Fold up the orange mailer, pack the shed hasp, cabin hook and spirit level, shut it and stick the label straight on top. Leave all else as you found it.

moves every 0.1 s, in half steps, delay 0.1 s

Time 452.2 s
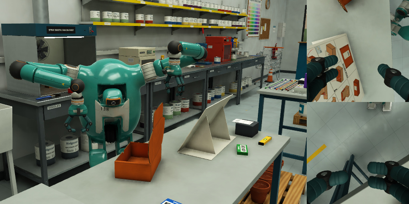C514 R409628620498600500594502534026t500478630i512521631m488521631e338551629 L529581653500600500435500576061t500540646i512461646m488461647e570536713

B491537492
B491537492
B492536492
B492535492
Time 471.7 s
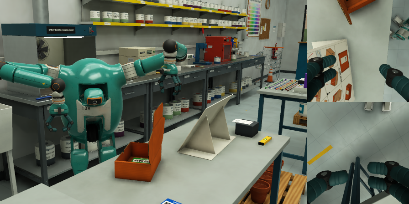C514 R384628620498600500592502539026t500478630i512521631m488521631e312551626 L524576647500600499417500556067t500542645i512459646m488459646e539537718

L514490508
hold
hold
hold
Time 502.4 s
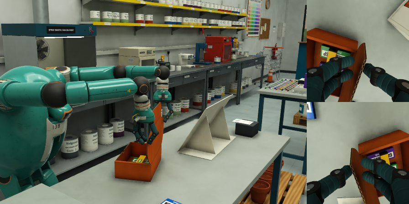C514 R493611546509598519412498548011t500485645i512512647m488513647e418556509 L512610623500598479600502506011t500515645i512487647m488486646e455561683

R494500501t500498500i500494500m500494500 L492500500t500496501i500505500m500504501
R495500503i500495500m500494500 L494500499t500498500i500505500m500505500
R495500503t500504499i500498499m500498499 L496500499t500501500i500504500m500506500
Rt500511497i500494497m500495497 Lt500495498i500502499m500504498
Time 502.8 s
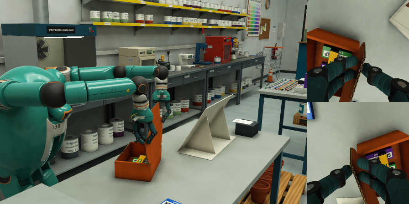C514 R492611546509598519412498548006t500483646i512506647m488507647e417556508 L510610623500598479600502506003t500512646i512493647m488490647e455561685

Rt500517493i500490494m500491494 L498500500t500488494i500506496m500507496
Rt500517493i500490495m500488494 Lt500481491i500510494m500511494
Ri500491495m500486493 Li500510495m500512494
Ri500491496 Lm500513494
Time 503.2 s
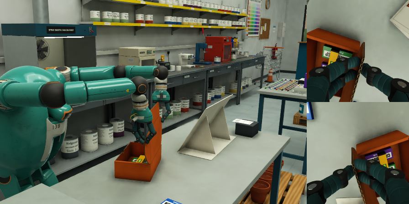C514 R492611547508598519412498548000t500489645i512502645m488506646e416556508 L510610623500598479600502506000t500510645i512496645m488492646e455561685

hold
hold
L500498500
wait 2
R495500505498516502500 L493498497502484500500
R489500508496532503500 L487498497504468501500
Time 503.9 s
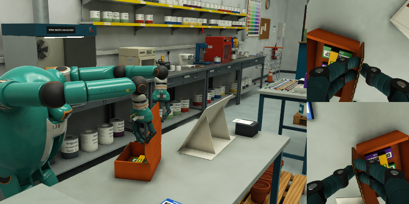C514 R492611547508598519413498549000t500489645i512501645m488506646e416556508 L510610623500598480600502508000t500509645i512496645m488492646e455561685

R488498511495536503500 L485498495504464501500
R488500513496536503500 L484498491504462501500e499486506
R491500514498538502500e498484498 L484498491504462501500
R491500514498538502500 L483498489502464500500
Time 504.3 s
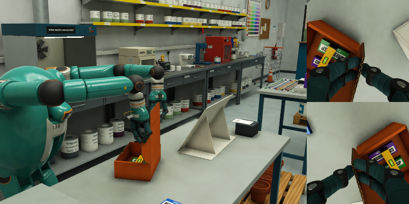C514 R489611548511599513429499571000t500488645i512501645m488506646e416555507 L507610623504599484594502535000t500509645i512497645m488492646e455560687

R491498516498538502500 L485496489502464500500
R491500516498538502500 L485498487502462502500
R493500516498536502500t500515493i500491495m500488495 L487498486502462502500
R495500517498536502500 L487498486502462502500
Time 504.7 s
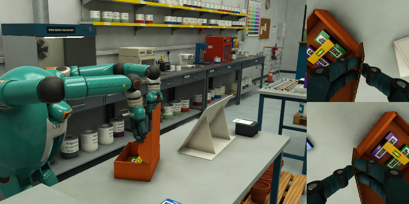C514 R487611551512599508452499588000t500488645i512501645m488505645e415552507 L504610621508599487580501560000t500510645i512496645m488493646e455558688

R495500517498538502500 L487498484502462502500
R495500517500538502500 L489498484502464502500
R497500517501536504500 L490500484502464502500
R497502517499536504500e510488518 L490500484502462502500
